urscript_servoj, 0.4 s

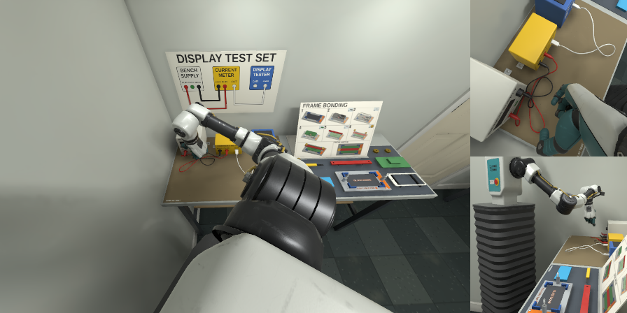R joints 13 49 97 -141 102 -20, 441 -410 138, 64 8 -76, -67 -42 -61, 32, tips 16 15 108, 15 80 109, 6 44 74, -10 40 66, -21 39 59. Torso joints 455. Base. Head -62 51. Camera 27 -73 700, 30 -56 -77, -88 -47 0
servoj([0.2217, 0.8541, 1.6968, -2.4691, 1.7801, -0.3417])
rq_move(170)
set_thumb([0.016, 0.015, 0.108])
set_index([0.015, 0.080, 0.109])
set_middle([0.006, 0.044, 0.074])
set_ring([-0.010, 0.040, 0.066])
set_little([-0.021, 0.039, 0.059])
set_torso([0.455])
set_base([0.000, 0.000, 0.0000])
set_head([-1.0800, 0.8821])

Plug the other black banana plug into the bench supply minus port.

halt
